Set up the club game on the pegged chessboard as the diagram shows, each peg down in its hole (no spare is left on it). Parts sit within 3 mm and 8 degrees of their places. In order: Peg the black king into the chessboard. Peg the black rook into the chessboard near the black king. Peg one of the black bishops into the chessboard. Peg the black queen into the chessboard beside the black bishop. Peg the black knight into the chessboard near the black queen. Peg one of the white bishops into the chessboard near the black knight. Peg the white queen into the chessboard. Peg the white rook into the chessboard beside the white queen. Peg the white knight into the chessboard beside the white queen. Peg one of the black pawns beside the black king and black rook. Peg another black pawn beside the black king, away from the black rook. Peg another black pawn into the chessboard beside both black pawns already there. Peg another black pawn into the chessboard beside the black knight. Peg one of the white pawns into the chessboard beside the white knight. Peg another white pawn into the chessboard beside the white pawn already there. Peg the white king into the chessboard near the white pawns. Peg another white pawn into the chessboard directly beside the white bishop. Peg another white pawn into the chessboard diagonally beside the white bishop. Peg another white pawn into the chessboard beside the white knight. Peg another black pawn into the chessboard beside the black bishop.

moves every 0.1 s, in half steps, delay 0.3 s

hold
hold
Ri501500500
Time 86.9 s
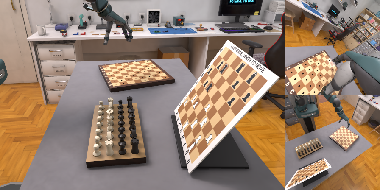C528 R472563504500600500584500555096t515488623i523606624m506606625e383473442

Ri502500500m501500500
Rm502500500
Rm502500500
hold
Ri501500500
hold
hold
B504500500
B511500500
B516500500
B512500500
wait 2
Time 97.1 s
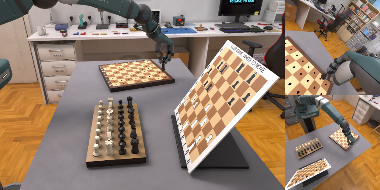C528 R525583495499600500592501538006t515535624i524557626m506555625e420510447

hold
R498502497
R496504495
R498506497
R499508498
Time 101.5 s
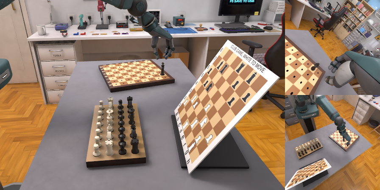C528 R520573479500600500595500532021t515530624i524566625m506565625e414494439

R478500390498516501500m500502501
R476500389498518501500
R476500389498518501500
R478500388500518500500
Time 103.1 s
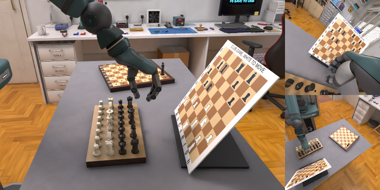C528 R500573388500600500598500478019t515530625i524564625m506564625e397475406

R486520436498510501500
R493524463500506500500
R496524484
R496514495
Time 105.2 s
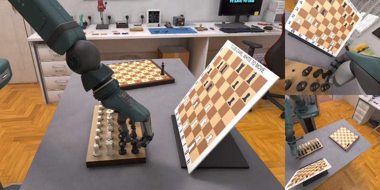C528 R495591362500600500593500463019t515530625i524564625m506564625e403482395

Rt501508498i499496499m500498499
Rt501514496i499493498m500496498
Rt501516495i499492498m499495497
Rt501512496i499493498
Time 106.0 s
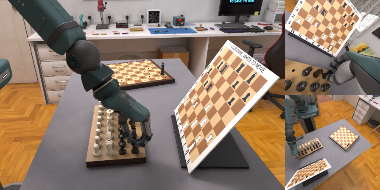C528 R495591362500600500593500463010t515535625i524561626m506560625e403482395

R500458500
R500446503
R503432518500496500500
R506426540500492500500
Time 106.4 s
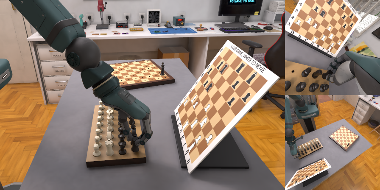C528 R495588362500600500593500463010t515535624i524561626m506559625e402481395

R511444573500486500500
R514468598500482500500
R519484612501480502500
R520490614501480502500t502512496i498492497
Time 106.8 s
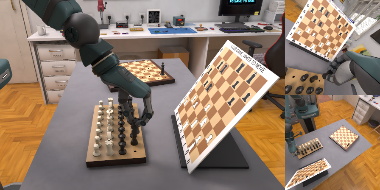C528 R495575366500600500594500466010t515535624i524561626m506559625e396476399

R519496615500480500500t503513496i498491497
R517500616500478500500t503515495m500494498
R518500618500478500500t503516495i498491497
R518500618502480499500
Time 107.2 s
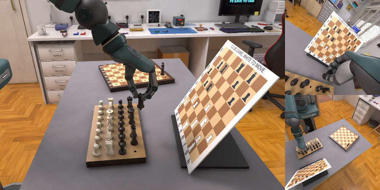C528 R499570388500600500598500479010t515535624i524561626m506559625e395473406

R518502618502480499500
R518500618500480500500
R518500618500480500500
R517500616500480500500
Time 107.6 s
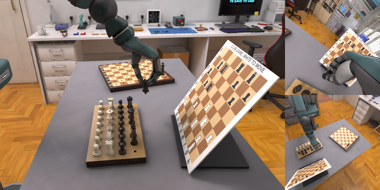C528 R502569409500600500600500493010t515535624i524560626m506559625e397474414

R517500616502480499500
R517500616502482499500
R518500618502482499500
R517500616500482500500
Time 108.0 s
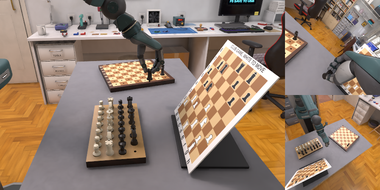C528 R507570436500600500599500510010t515535624i524560626m506559625e401477422

R517500616500482500500
R517500616500484500500
R517500616502484499500
R516502614502484499500
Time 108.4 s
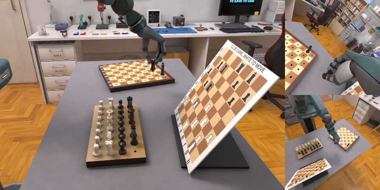C528 R511570460500600500597500524010t515535624i524560626m506559625e405482430

R516508614502484499500
R516518614500484500500
R514534605500486500500
R512548592502490499500
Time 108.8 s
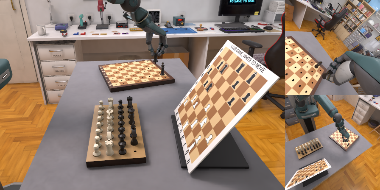C528 R515570484500600500593500536010t515535624i524560626m506559625e411491440

R510556565502494499500
R506558535502496499500
R502546513
R500532503
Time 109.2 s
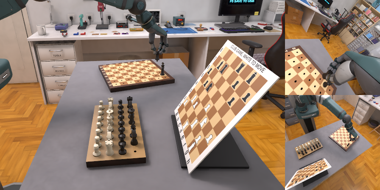C528 R518576506499600500589501545010t515535624i524560626m506559625e417507451

R498516501
hold
R500500500
hold
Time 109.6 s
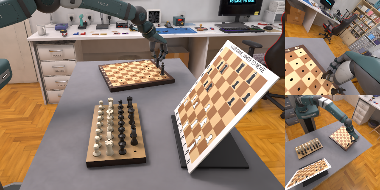C528 R519586511500600500589500546010t515535624i524560626m506559625e419514454

Rt502515495i498490497
R500502497
hold
R499506498
R499510498
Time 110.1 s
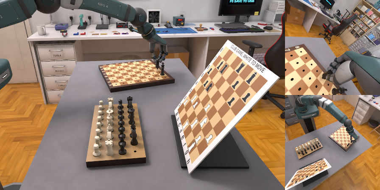C528 R519587511500600500589500546010t515535624i524561626m506559625e419514454

R500512500
R500510500
hold
hold
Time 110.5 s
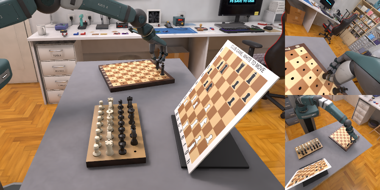C528 R519589510500600500589500546010t515535624i524560626m506559625e419515454

hold
R499508498t502518494i498488496m500493497
R496514498t503519493i498488495
R496514498
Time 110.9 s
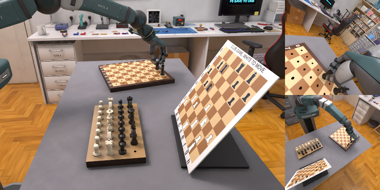C528 R519589511500600500589500546010t515535624i524560626m506559625e419515454

R499512498
R500510500
Rm500493497
hold
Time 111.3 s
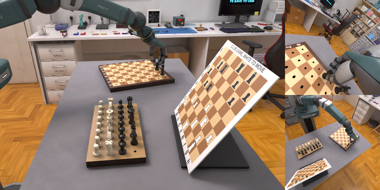C528 R518591510500600500589500546009t515535624i524560625m506559625e419515454

hold
R500506500
R500504500t502515495i498491497m500495498
R500502500t501505498i499497499m500498499
Rt500499500i500501500m500501500
Rt500497500i500503500m500503500
Rt500496500i500505500m500505500
Rt501494500i500506500m500506500
Ri500503500
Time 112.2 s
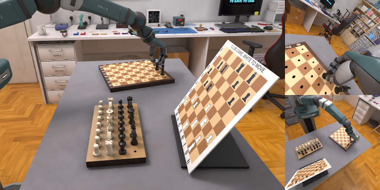C528 R519591510500600500589500546011t514534624i524560625m506559625e419515454

Rt501498500m500502501
Ri500499500
R500496500
R501488502
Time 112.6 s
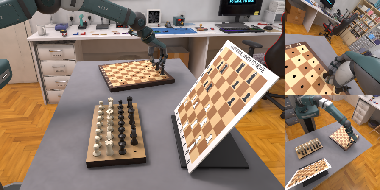C528 R518591510500600500589500546023t515528624i524567625m506566625e419515454

R500474500
R498460494
R494448467500504500500
R489442441500506500500t500504500i500496500m500495500
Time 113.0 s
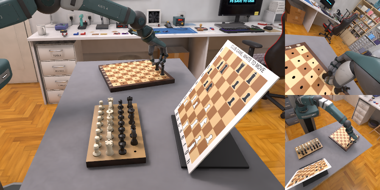C528 R519590510500600500589500546023t515528624i524566625m506566626e419515454

R484450416500510500500t500505499i500498500m500497499
R481466398500512500500t500503500i500497500m500497500
R479482389498514501500t500506499i499497500m500497499
R480492386498516501500t500499500i499500500m501500500
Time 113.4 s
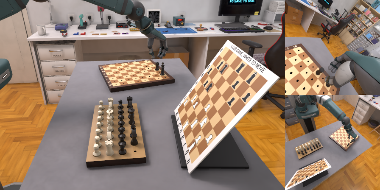C528 R517579502500600500590500543019t515530624i524564625m506564626e416505450

R481496388500516500500t500506498i499497499m500496499
R480498386498516501500t500498500i501500500m500500501
R480500386498516501500t500498501
R480500386498518501500m500502500
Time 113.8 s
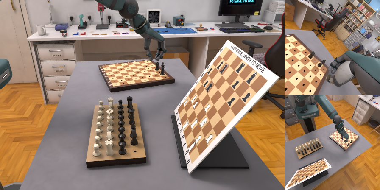C528 R512575479500600500594499533013t515533624i523562625m507562625e410490440

R481500385500518500500
R481500385498518501500
R480500386498518501500
R480500386500520500500
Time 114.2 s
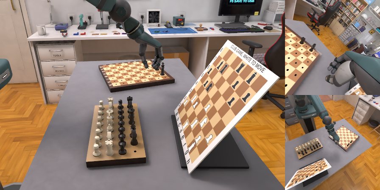C528 R508575456501600500598499521014t515532624i524561625m506561625e405482430

R479500385500520500500
R480500384498520501500
R480500384498520501500
R480500386498522501500
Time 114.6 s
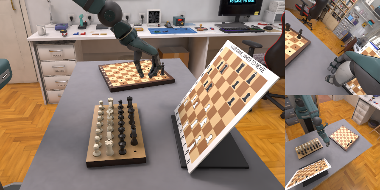C528 R504575435501600500600499509015t515532624i524561625m506562625e400476421

R479500385500522500500
R479500385500522500500
R480502386498520501500
R480506391498520501500
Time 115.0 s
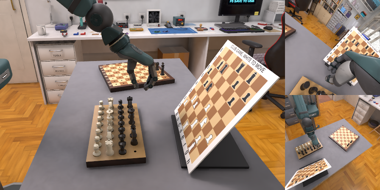C528 R499575409500600500600500492015t515532624i524561625m506562625e397474414

R483510408498516501500
R487512431500512500500
R491516457500508500500
R495520479
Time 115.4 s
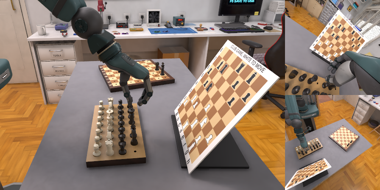C528 R495576389500600500598500479015t515532624i524561625m506562625e395473406

R499514491
hold
hold
hold
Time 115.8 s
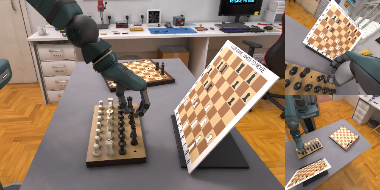C528 R493580379500600500596500472015t515532624i524561625m506562625e396474403

R501518502
R500536503
R500544503
R501542502
R500534500
